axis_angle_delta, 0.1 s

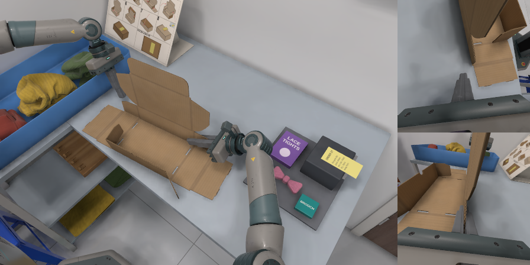R 677 -97 19, -5 87 -49, 100 4 -4, 3. L 702 249 39, -11 -36 -93, -99 1 11, 0. Base. Camera 230 -439 828, 49 34 -81, 54 -84 -3

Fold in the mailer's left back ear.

right position: -0.1 0.0 -1.0; rotation: -0.82 0.46 -0.33 0.6; gripper: 0.0
left position: 1.1 -4.7 -1.3; rotation: 0.62 0.68 -0.39 1.2; gripper: 0.0
base: 0.0 0.0 0.0
